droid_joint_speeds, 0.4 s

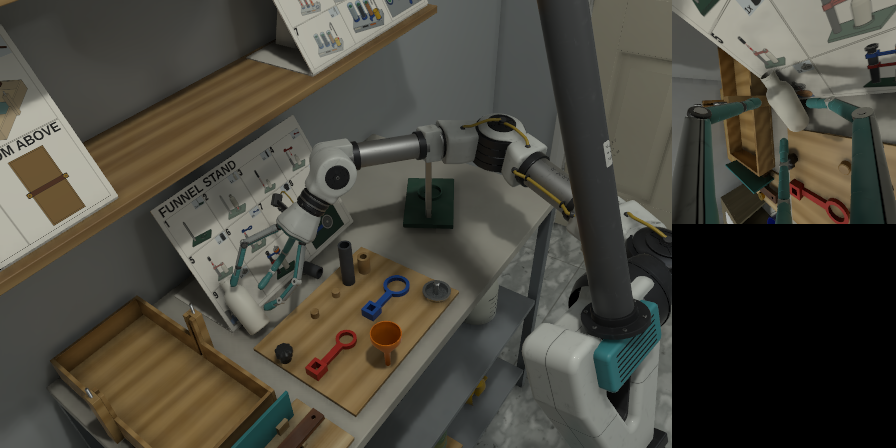R joints 118 17 -90 79 -70 51 -2, 683 240 90, 16 68 -71, -44 -59 -67, 79, tips 0 -46 200, 39 23 200, -40 23 200. Torso joints 121. Base. Camera -93 604 925, 62 -47 -64, -67 -74 -10

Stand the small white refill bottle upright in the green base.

[-0.07, -0.13, -0.04, -0.12, -0.05, -0.07, -0.01, 0.55, 0.000, 0.000, 0.000, 0.000, 0.000, 0.000, 0.000, 0.000, 0.000, 0.000, 0.000, 0.000, 0.000]
